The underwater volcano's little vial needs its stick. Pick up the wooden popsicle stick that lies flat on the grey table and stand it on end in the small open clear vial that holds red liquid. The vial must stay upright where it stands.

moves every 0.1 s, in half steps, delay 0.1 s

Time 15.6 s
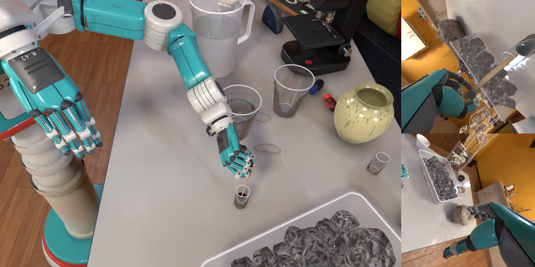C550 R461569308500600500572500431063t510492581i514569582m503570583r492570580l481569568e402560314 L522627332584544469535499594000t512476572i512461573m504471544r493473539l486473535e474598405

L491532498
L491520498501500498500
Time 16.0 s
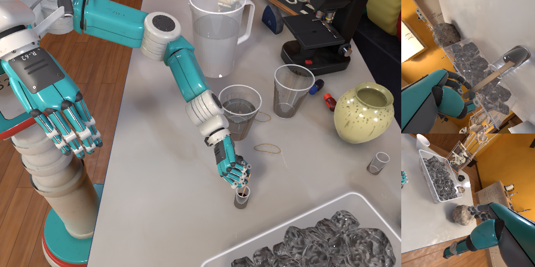C550 R461569308500600500572500431063t510492581i514569582m503570583r492570580l481569568e402560314 L521634331585543469535498594000t511476572i512461573m504471544r493473539l486473535e472603403

hold
hold
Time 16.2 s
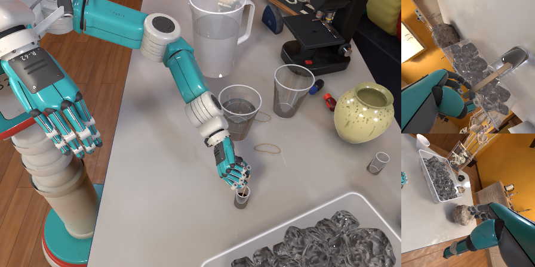C550 R461569308500600500572500431063t510492581i514569582m503570583r492570580l481569568e402560314 L521635331585543469535497594000t511476572i512461573m504471544r493473539l486473535e472603403

hold
Lt500498499i500502499
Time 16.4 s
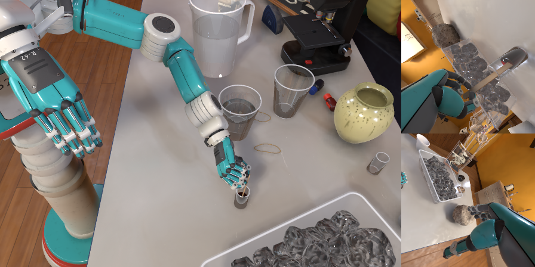C550 R461569308500600500572500431063t510492581i514569582m503570583r492570580l481569568e402560314 L521635331585543469535497594000t511476572i512461573m504471544r493473539l486473535e472603403

Lt501500500i500501500
Lt500502500i500498500
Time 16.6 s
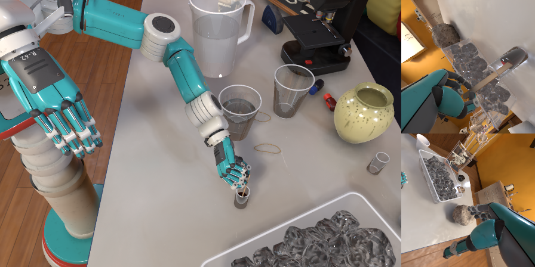C550 R461569308500600500572500431063t510492581i514569582m503570583r492570580l481569568e402560314 L521635331585543469535497594000t511476572i512461573m504471544r493473539l486473535e472603403

Lt500505500i500495500
Lt499507501i499493500m500500501r500500501l500500501
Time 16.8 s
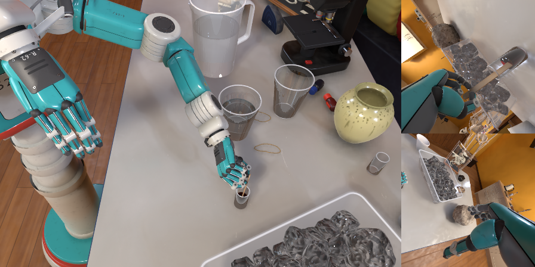C550 R461569308500600500572500431063t510492581i514569582m503570583r492570580l481569568e402560314 L521635331585543469535497594001t512477572i512461573m504471544r493473539l486473535e472603403

Lt499506500i499495500m500500503r500500502
Lm500500504r500500502
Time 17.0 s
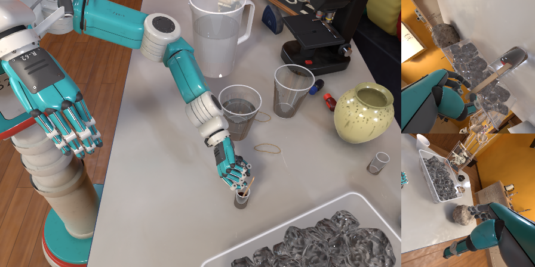C550 R461569308500600500572500431063t510492581i514569582m503570583r492570580l481569568e402560314 L521635331585543469535497594006t511481572i512457573m504471544r493473539l486473536e472604403

Lr500500502l500500501
Lm500500502
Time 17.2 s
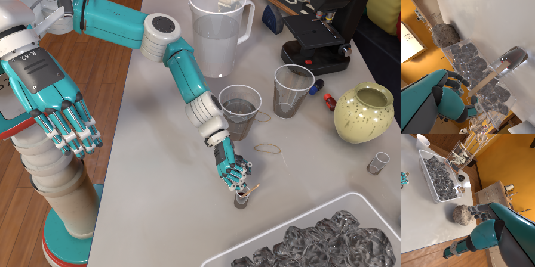C550 R461569308500600500572500431063t510492581i514569582m503570583r492570580l481569568e402560314 L521635331585543469535497594010t511484572i511454573m504471546r493473541l486473536e472604403

Lr500500501l500500501
L488492503t500510501i499489500m500500501r500500501l500500501
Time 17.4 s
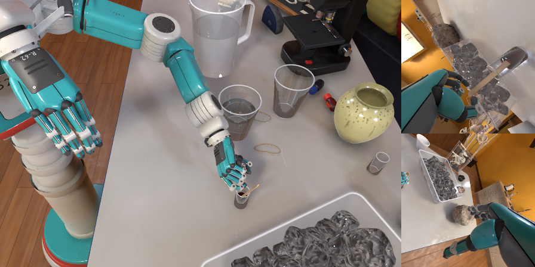C550 R461569308500600500572500431063t510492581i514569582m503570583r492570580l481569568e402560314 L521635331585543469535497594011t510484572i511454573m504471548r494473542l486473537e472603403

L481480505t500516504i499480505l500500501
L467468509t500519507i499480507r500500501
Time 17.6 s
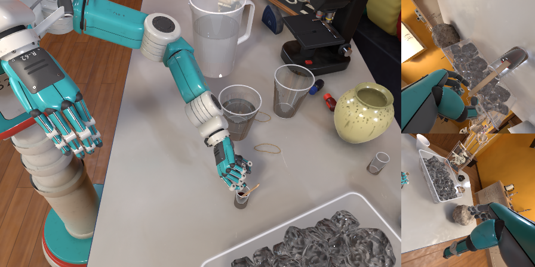C550 R461569308500600500572500431063t510492581i514569582m503570583r492570580l481569568e402560314 L521634331585543469535497594014t510486572i511452573m504471548r494473542l486473538e472604403

L454458514t500515506r500501501l500501501
L443454519i501495502
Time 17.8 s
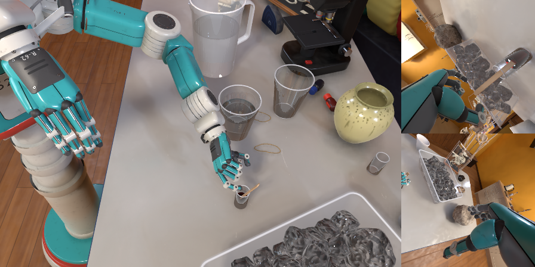C550 R461569308500600500572500431063t510492581i514569582m503570583r492570580l481569568e402560314 L518631332585543469535497594034t510498576i510436578m504471549r494473543l486473538e472604406

L437454521t500504501
L439458520t500502500i500499500
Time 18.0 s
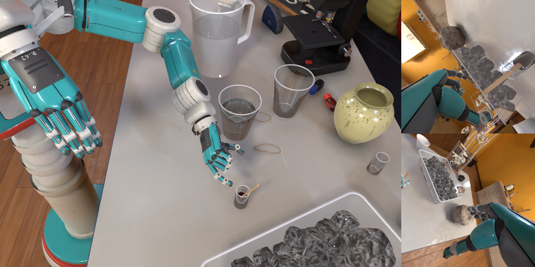C550 R461569308500600500572500431063t510492581i514569582m503570583r492570580l481569568e402560314 L512626334585543469535497594044t510506580i510432580m504471549r494474543l486474539e472603411

L447468518
L462480512
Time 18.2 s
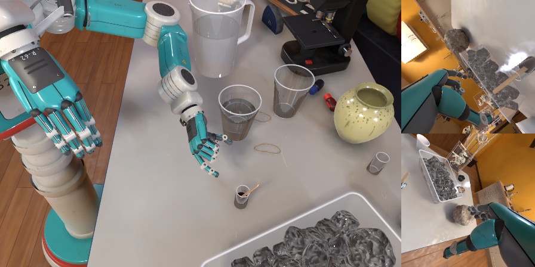C550 R461569308500600500572500431063t510492581i514569582m503570583r492570580l481569568e402560314 L506622336585543469535497594046t510507580i510431580m504471549r494474544l485474539e471602415

L481490505
hold
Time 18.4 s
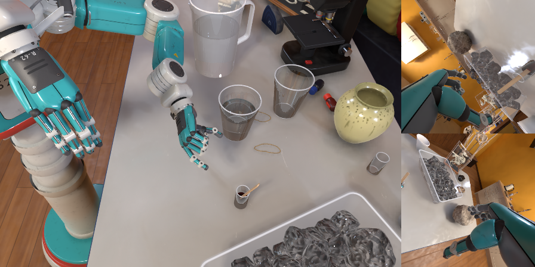C550 R461569308500600500572500431063t510492581i514569582m503570583r492570580l481569568e402560314 L503620338585543469535497594046t510508580i510431580m504471549r494474544l485474539e471602417

L498498501
hold
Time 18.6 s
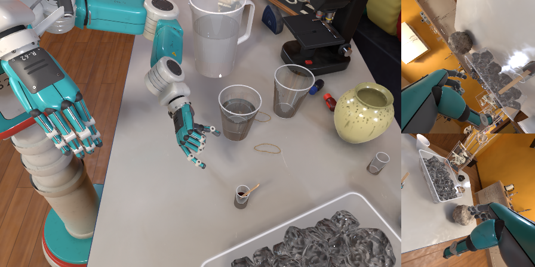C550 R461569308500600500572500431063t510492581i514569582m503570583r492570580l481569568e402560314 L502619338585543469535497594046t510508580i510431580m504471549r494474544l485474539e471601418

hold
hold
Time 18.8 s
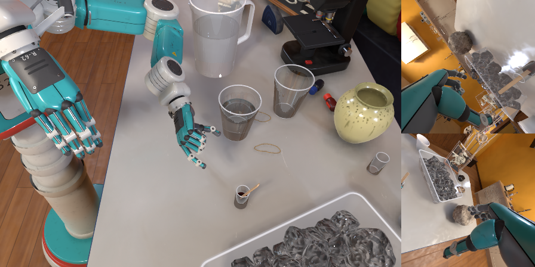C550 R461569308500600500572500431063t510492581i514569582m503570583r492570580l481569568e402560314 L502620338585543469535497594046t510508580i510431580m504471549r494474544l485474539e471601418

L498498501
L500500500
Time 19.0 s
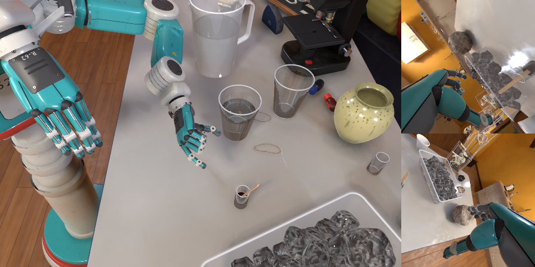C550 R461569308500600500572500431063t510492581i514569582m503570583r492570580l481569568e402560314 L502619338585543469535497594046t510508580i510431580m504471549r494474544l485474539e471601418

hold
hold
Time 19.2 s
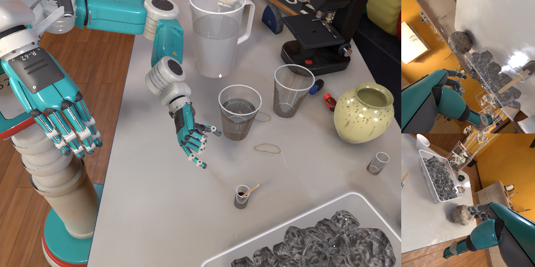C550 R461569308500600500572500431063t510492581i514569582m503570583r492570580l481569568e402560314 L502620338585543469535497594046t510508580i510431580m504471549r494474544l485474539e471601418

hold
hold
